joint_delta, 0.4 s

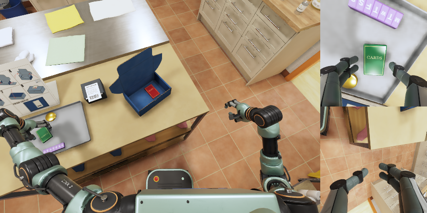R joints 9 30 132 36 -104 4, 482 -269 1036, 48 13 -87, 81 32 50, 24, tips 0 -21 145, 12 20 147, -12 20 146. L joints 35 59 32 45 -87 -94, 394 755 921, 1 -1 -100, -68 74 -2, 70, tips 0 44 146, 12 -43 146, -12 -43 147. Torso joints 760. Base. Camera 169 111 1780, 41 -2 -91, -1 -100 2

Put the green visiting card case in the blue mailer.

R501496500496497498501t500500500i500500500m500500500 L543475424459542466501t500500500i500500500m500500500 B500500500
